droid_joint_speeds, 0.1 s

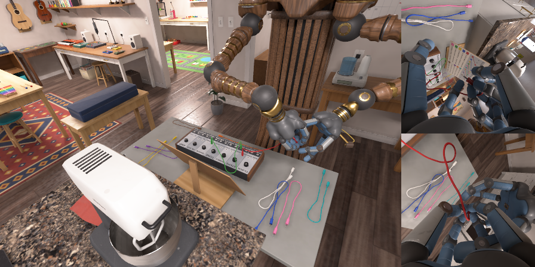R joints 4 71 -72 70 100 -91 -31, 622 220 326, -44 37 -82, 1 91 41, 4, tips 0 -11 177, 12 0 178, -1 13 179, -12 0 178. L joints 79 91 -120 134 22 -20 -34, 611 229 302, 63 -53 -57, 64 76 0, 33, tips 0 25 177, 109 0 179, 0 -28 179, -110 0 179. Torso joints 430. Base. Camera 1343 325 879, -62 -51 -59, -58 81 -9

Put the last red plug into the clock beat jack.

[0.02, 0.01, 0.02, -0.08, 0.00, -0.05, -0.09, 1.00, 0.000, 0.000, 0.000, 0.000, 0.000, 0.000, 0.000, 0.000, 0.000, 0.000, 0.000, 0.000, 0.16, 0.06, -0.05, 0.09, -0.03, 0.08, -0.03, 0.82, 0.000, 0.014, -0.068, 0.175, 0.000, -0.105, 0.000, -0.036, -0.065, -0.177, 0.000, -0.106, 0.000, 0.000, 0.000, 0.00]
